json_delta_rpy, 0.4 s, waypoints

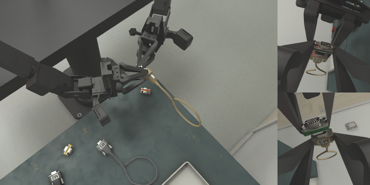R 464 -31 942, 53 84 4, -1 -4 100, 33. L 433 -14 939, 52 -86 0, -1 -1 -100, 30. Camera 654 -240 1501, -27 28 -92, 65 76 4

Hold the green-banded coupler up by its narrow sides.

{"right": {"position": {"x": -1.5, "y": -1.5, "z": -3.7}, "rotation": {"roll": -0.6, "pitch": 0.2, "yaw": -0.1}, "grip": 0.44}, "left": {"position": {"x": 0.0, "y": 0.0, "z": 0.1}, "rotation": {"roll": 0.1, "pitch": 0.0, "yaw": -0.1}, "grip": 0.39}}
